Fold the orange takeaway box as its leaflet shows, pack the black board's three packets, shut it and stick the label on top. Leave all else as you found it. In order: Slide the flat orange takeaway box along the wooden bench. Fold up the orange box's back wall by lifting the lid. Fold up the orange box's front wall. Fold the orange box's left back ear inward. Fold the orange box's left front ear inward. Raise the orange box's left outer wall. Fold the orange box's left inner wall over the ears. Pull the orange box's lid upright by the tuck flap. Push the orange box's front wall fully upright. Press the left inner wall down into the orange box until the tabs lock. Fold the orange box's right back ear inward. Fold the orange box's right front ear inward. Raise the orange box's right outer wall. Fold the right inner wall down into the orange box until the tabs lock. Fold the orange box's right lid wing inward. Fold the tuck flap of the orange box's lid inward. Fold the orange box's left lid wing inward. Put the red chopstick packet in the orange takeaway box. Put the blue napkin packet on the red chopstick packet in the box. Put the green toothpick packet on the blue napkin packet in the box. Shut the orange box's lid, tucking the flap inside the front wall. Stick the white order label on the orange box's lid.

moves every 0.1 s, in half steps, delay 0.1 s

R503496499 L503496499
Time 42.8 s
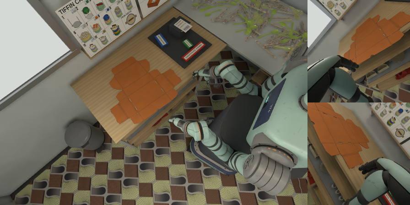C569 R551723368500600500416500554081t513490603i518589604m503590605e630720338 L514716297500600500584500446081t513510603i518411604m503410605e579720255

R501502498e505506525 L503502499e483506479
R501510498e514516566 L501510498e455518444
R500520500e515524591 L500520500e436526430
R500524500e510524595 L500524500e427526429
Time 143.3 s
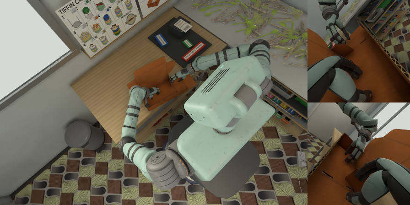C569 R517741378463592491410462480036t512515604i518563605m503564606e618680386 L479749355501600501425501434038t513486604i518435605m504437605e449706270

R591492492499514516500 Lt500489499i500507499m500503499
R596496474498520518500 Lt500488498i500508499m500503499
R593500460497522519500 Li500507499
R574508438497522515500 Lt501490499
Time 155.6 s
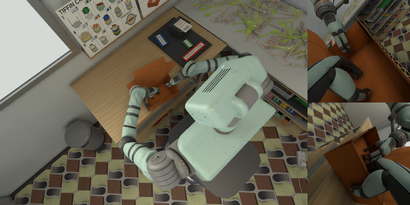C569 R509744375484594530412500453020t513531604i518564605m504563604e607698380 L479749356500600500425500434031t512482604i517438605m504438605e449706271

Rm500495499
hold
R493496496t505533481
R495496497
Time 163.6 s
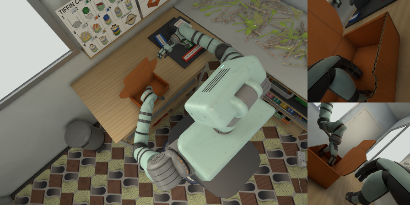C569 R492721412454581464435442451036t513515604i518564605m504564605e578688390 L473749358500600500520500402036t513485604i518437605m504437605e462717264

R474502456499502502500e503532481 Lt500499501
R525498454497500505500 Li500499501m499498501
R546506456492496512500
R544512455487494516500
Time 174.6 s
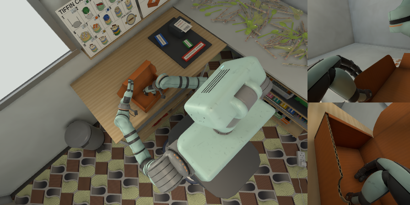C569 R472749358500600500401500512034t512515604i518560605m504562604e567718358 L449697351495519598464591480036t513485604i518437605m504436605e474725245

hold
hold
L501500503500502500500
Rt500501500
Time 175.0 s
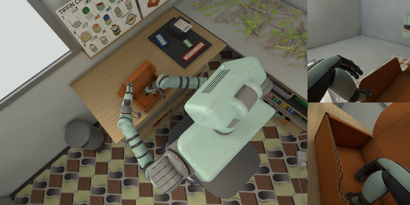C569 R472749358500600500401500512034t512515604i518560605m504563605e567718358 L449696348495521598475595479036t513485604i518437605m504436605e477726240

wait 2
L499498502
Rt501502501 L496498502
Rt501503501
hold
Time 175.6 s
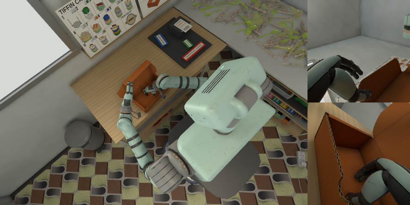C569 R472749358499600500401499512034t512514604i518560605m504562605e567718358 L450696348496521598475595479036t513485604i518437605m504436605e477726240

hold
Rt501502500 L489498466489504495500
L475500431476512489500
Rt500501500 L457518431467520488500e409446409
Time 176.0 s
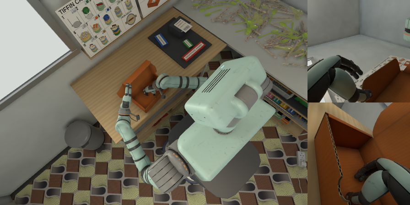C569 R472749358500600499401500512034t512515604i518560605m504563605e567718358 L448696343499527596477594474036t513485604i518437605m504436605e474725236

L441536445460528488500
L434542452456530488500
L431544460453530491500
L433548482456528498500
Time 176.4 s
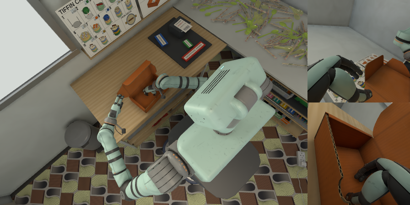C569 R472749358500600500401500512034t512514604i517560605m504563605e567718358 L435705330522554581477584451036t513485604i518437605m504436605e453711221

L433552507459524504500
L440554530463522509500
L451552549470518514500
L481542569481510511500
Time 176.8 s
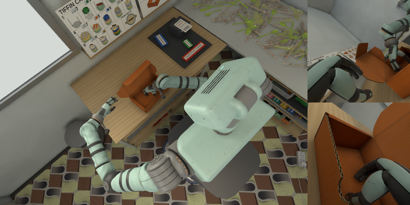C569 R472749358500600500401500512034t512514604i517560605m504563605e567718358 L422717332532575557463566434036t513485604i518437605m504436605e437698230

L515530572488504507500
L534512532496502502500
L540496486
L543498464508502495500e515514448
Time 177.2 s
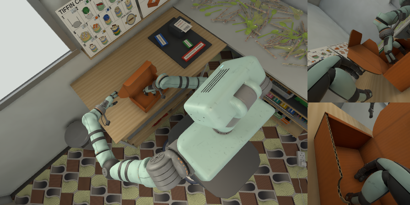C569 R472749358500600500401500512034t512514604i518559605m504563605e567718358 L424723342532580550458559432036t513485604i518437605m504436605e434697244

L547504461514504493500i499500500
L549510470517506489500
L551512481518508488500i500500501
L554510497520508487500i501499501
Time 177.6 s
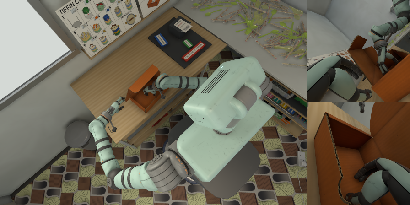C569 R472749358500600500401500512034t512514604i517560605m504563605e567718358 L435724333538573557460569439036t513485604i517437605m504436605e439702233

L553506513520506487500e543544514
L548500529517506489500e540542531
L540496541511506490500e527530539
L529492550i501497500e512514544
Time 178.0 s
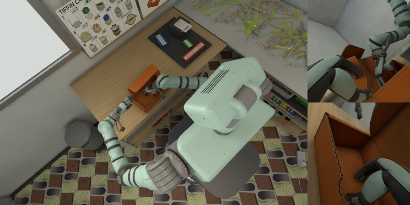C569 R472749358500600500401500512034t512514604i517560605m504563605e567718358 L446725337547560564464580451036t513485604i517438606m504436605e448711235

L519490555e502502544
L505492558500500500500i500500499e493496551
L493494558i500501500e490492556
L480496556m499497501e488486559
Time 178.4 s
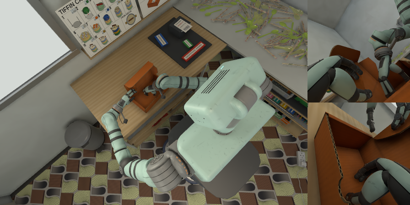C569 R472749358500600500401500512034t512514604i517560605m504563605e567718358 L449724347549559565465581453036t513485604i518436605m504438605e450713246

L473500549
L483500530m499497501
L497498505
L515498474m499497501
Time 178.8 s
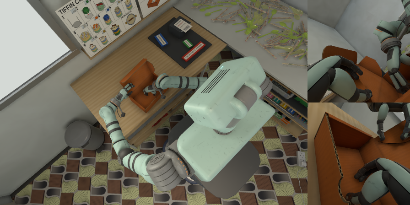C569 R472749358500600500401500512034t512514604i517560605m504563605e567718358 L445723357549559565465581453036t513485604i518437606m504437605e448710257

L525498447
Rt501502500 L516498432
L499500428500500500500
L476500434496500502500
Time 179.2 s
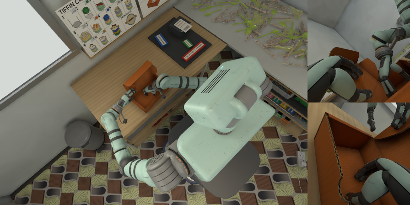C569 R472749358500600500401500512034t512514604i518560605m504563605e567718358 L449723347548559565465581453037t513485604i518437606m503435606e449713246

L460498448495498504500m501501500
Rt501503500 L472498470496498502500
Lm501502499
Ri500502500 L500500500
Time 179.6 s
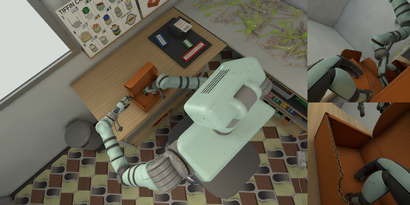C569 R472749358499600500401499512034t512514604i518560605m504563605e567718358 L442723336546562564464579450037t513485604i518437606m504435606e448711237

hold
hold
Rt501505500i500501500m500499500
Rt501507500i500499500
Rt501508500m500498500
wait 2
